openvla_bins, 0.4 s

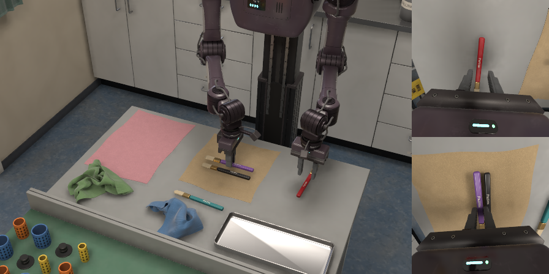R 84 83 1815, 1 78 62, -41 57 -71, 15. L 332 119 1755, 1 79 61, -88 -29 39, 35. Base. Camera 2069, -1 -78 -62

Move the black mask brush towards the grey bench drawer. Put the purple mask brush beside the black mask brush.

128 131 130 127 130 128 25 129 138 135 129 128 128 74 128 128 128
